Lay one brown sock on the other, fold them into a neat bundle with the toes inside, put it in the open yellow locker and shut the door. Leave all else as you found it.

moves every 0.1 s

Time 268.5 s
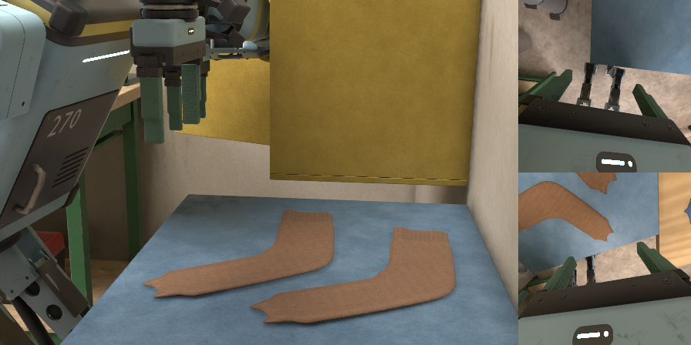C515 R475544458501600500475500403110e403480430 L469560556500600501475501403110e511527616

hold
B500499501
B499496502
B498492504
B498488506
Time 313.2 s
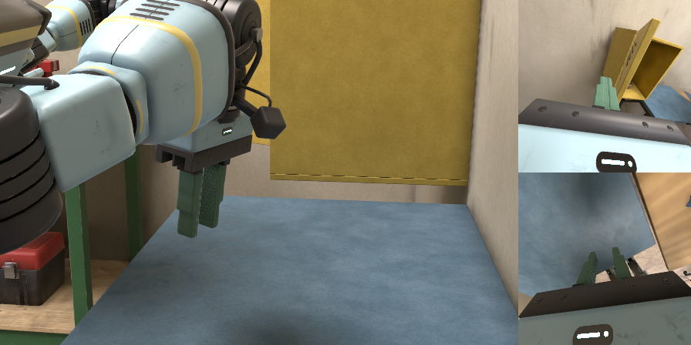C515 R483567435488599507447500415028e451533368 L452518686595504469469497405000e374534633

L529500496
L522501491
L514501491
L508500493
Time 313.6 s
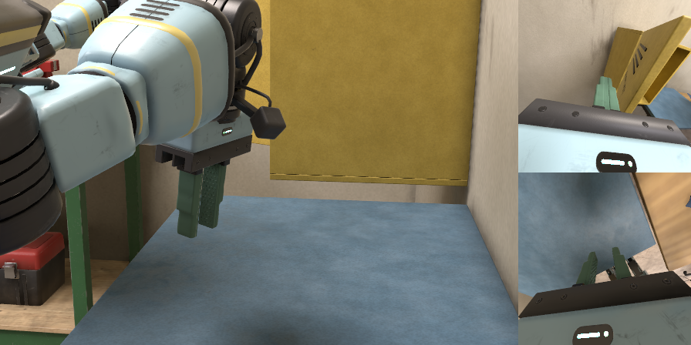C515 R483567435488599507447500415028e451533368 L462518683595504470470497405000e376533633

L503500495
hold
hold
hold
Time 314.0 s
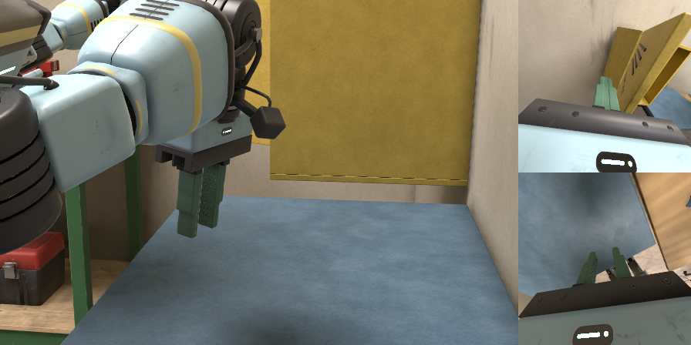C515 R483567435488599507447500415028e451533368 L463518682595504470470497405000e375534633

L498500496500501499500
L495500490
L489500481500502500500
L484500472500503500500e470514493
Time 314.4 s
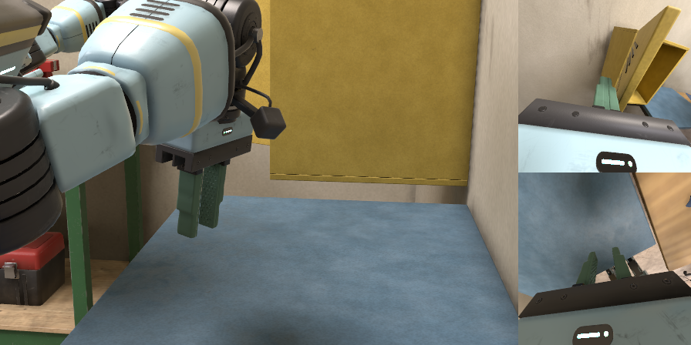C515 R483567435488599507447500415028e451533368 L460518678595504468468497405000e370537632

L480500464500504500500
L479500459500505500500
L481500457500506500500
L483500456500506500500
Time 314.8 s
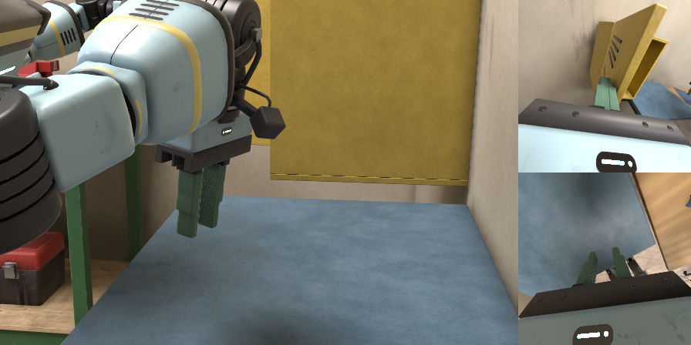C515 R483567435488599507447500415028e451533368 L452518660592504462462497407000e355544626

L486500455500506500500
L490501454499506500500
L494500453499506500500
L497500452500506500500
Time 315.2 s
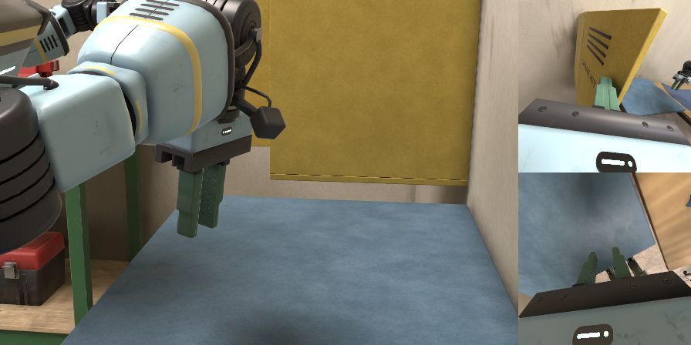C515 R483567435488599507447500415028e451533368 L447518640589503455455496411000e345549620

L501500452500506500500
L504500453500506500500
L508500455500505500500
L512500455500505500500
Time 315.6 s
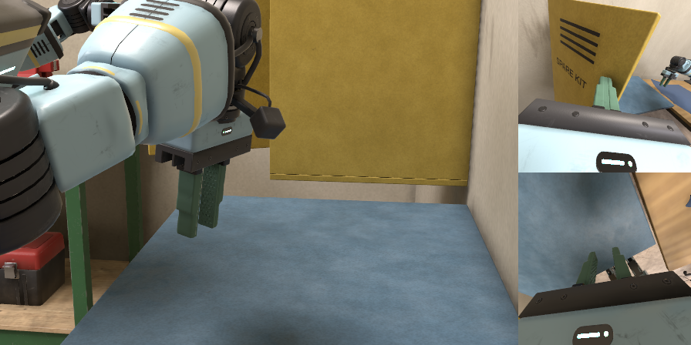C515 R483567435488599507447500415028e451533368 L449518619585504448448497415000e341551617

L516501456500504500500
L519501457500504500500
L522500459500504500500
L526500461500504500500
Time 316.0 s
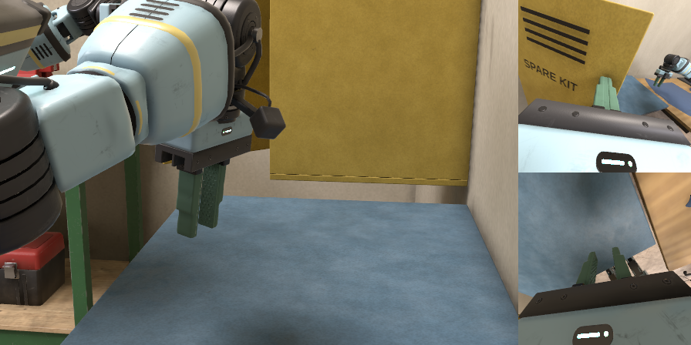C515 R483567435488599507447500415028e451533368 L457518600582504443443497418000e343548620

L529500464500503500500
L532500466500503500500
L534500468
L537500471500502500500
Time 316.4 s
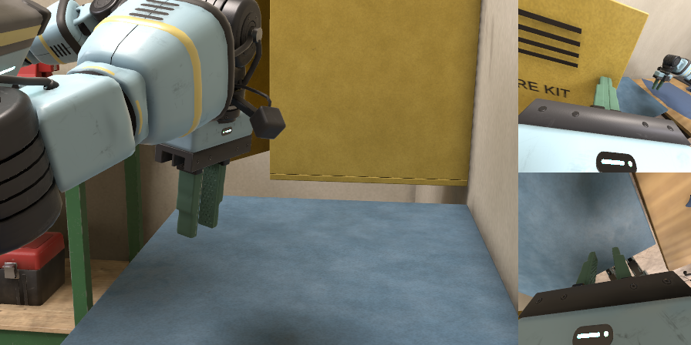C515 R483567435488599507447500415028e451533368 L471518584579504439440496420000e356541627

L537500475500502500500
L536500480500501500500
L532500485500501500500
L528500488
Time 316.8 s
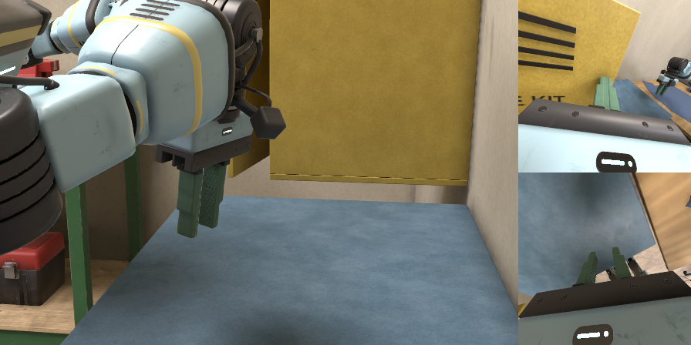C515 R483567435488599507447500415028e451533368 L487518575578504437437496422000e373533633

L525500492
L522500494
L518500495
L515500496
